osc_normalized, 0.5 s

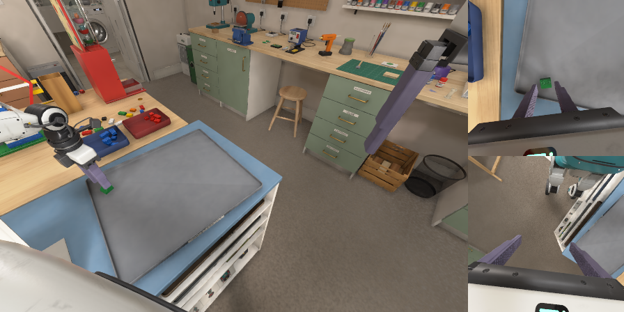R 410 -163 1188, 0 0 -100, 0 100 0, 128. L 357 591 853, 0 0 -100, -13 -99 0, 45. Base. Head 20 45. Camera 146 28 1368, 66 24 -71, 34 -94 0

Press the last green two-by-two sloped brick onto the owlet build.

[0.000, 0.000, 0.000, 0.000, 0.000, 0.000, -1.00, -0.005, 0.002, -0.162, 0.000, 0.000, -0.013, 0.29, 0.000, 0.000, 0.000, 0.000, 0.000]
